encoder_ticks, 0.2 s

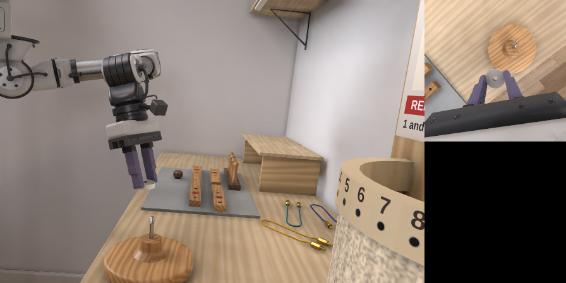R joints 4 102 91 119 97 75 -69, 470 -439 139, 17 -27 -95, -83 -56 0, 35. Torso joints 633. Base. Camera 247 -1033 331, 53 83 -16, 85 -52 9
2088,3211,3088,3401,3155,2906,1266,35,633,0,0,2048

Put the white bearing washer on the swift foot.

2168,3206,3098,3347,3158,2911,1258,25,633,0,0,2048
